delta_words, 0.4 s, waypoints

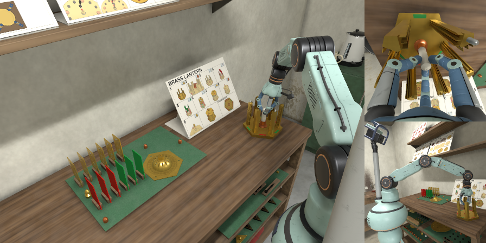R 374 680 1043, -17 98 -5, -95 -18 -27, 17, tips 0 -16 146, 14 8 146, -15 9 146. Base. Camera 1587, -3 57 82, 100 5 0

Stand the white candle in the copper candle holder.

R down 6 close 15t500507496i492496496m509495495 B500500500
